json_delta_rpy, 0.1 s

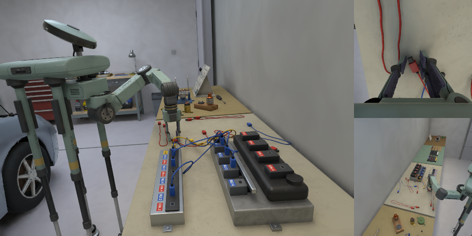R 617 9 20, 0 0 -100, 89 46 0, 31. Base. Camera 976 -1020 447, -29 91 -29, 96 28 -8

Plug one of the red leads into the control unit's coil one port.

{"arm": {"position": {"x": 0.1, "y": -0.1, "z": 0.4}}}
